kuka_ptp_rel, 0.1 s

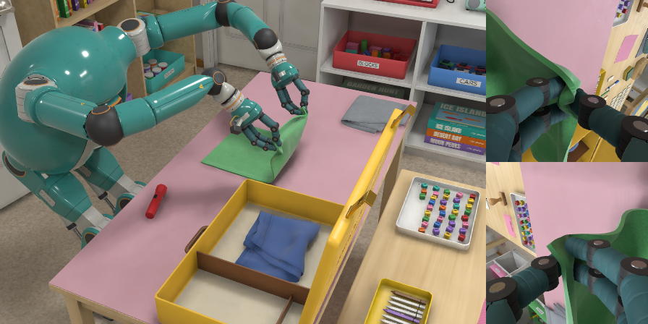R joints 125 52 -75 89 63 -67 -112, 715 -39 142, 67 17 -72, -73 0 -68, 0, tips 0 -5 146, 12 6 147, -12 7 147. L joints 119 73 -75 93 -99 49 46, 720 163 136, 63 -34 -69, 74 0 67, 0, tips 0 7 146, 12 -4 147, -12 -3 146. Torso joints 293. Base. Camera 1169 -1232 978, -34 74 -58, 91 41 -1

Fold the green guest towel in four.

R: PTP_REL {A1 0.28, A2 0.45, A3 0.21, A4 1.90, A5 -0.08, A6 -1.02, A7 1.27}
R: GRIP(0.1)
L: PTP_REL {A1 0.08, A2 1.01, A3 0.25, A4 1.81, A5 -0.31, A6 0.43, A7 1.03}
